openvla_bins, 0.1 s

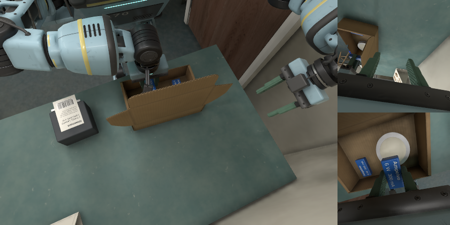R -65 -97 684, -5 32 95, -96 24 -13, 33. L 270 -29 554, -56 42 72, 30 91 -29, 60. Base. Camera 738, 5 -33 -94

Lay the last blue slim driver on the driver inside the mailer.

148 123 134 128 128 128 65 128 128 128 128 128 128 140 128 128 128
